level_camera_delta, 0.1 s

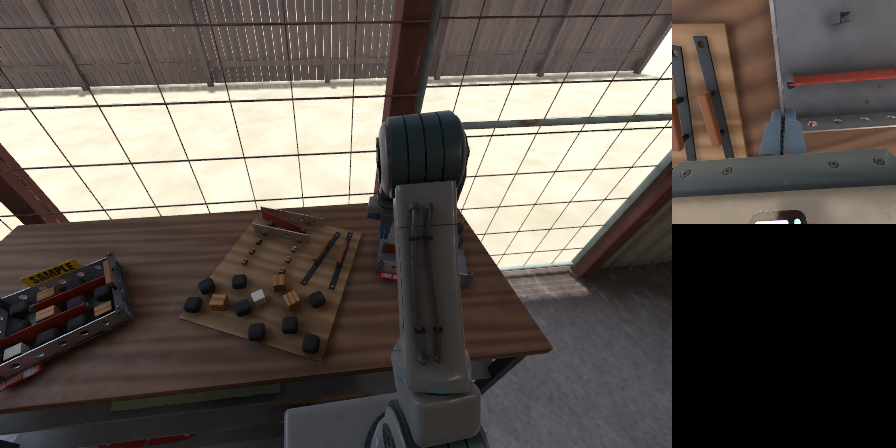R 146 587 595, 0 100 0, 98 0 -20, 2. Base. Camera 1564, 0 68 74, 100 0 0

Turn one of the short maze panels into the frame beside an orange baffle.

R500512499500501500498 B500500500
